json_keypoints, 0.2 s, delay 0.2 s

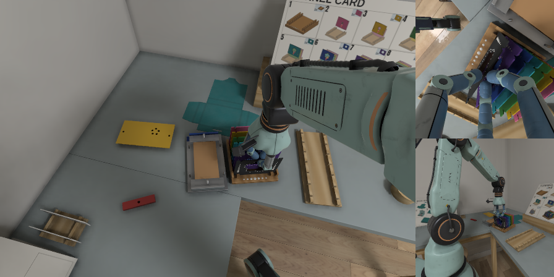R 323 -154 115, 0 0 -100, 85 -53 0, 7, tips 0 -13 147, 9 7 146, -9 7 146. Base. Camera 168 127 638, 45 -32 -83, -58 -81 0
{"arm": {"points": [323.0, -153.6, 235.5, 311.3, -146.7, 115.4, 334.7, -161.2, 115.5], "thumb": [0.0, -13.0, 146.6], "index": [8.9, 6.9, 146.3], "middle": [-8.8, 6.6, 146.0]}, "base": [0.0, 0.0, 0.000]}

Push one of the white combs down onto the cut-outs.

{"arm": {"points": [332.1, -129.7, 256.0, 319.0, -124.1, 136.0, 345.8, -136.1, 136.1], "thumb": [0.0, -13.2, 146.6], "index": [10.2, 7.2, 146.3], "middle": [-10.2, 6.6, 145.9]}}
